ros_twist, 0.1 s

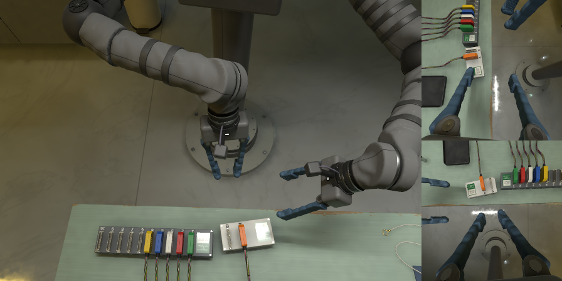R 594 97 194, 34 11 -93, 31 -95 0, 31. L 613 249 160, 10 -58 -81, -100 -4 -9, 88. Camera 851 144 892, -42 -13 -90, -22 98 -4

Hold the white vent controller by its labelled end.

right_twist: {linear: {x: 0.124, y: 0.091, z: -0.081}, angular: {x: 0.03, y: -0.29, z: 0.04}}
right_gripper: {position: 0.031}
left_twist: {linear: {x: 0.071, y: 0.010, z: -0.057}, angular: {x: -0.27, y: 0.15, z: 0.58}}
left_gripper: {position: 0.088}
